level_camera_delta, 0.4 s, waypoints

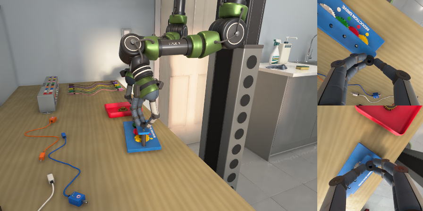R -88 270 795, 3 100 5, 57 -5 82, 15, tips 0 -17 144, 12 15 147, -12 14 146. L -40 272 600, -4 100 3, 74 5 -67, 15, tips 0 16 145, 12 -16 146, -12 -16 147. Base. Camera 374, 1 33 94, 100 -2 0

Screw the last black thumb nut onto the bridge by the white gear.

R500505500500500500486t500515494i500487495m500490496 L500504500500500500485t500485494i500513495m500514495 B500500500
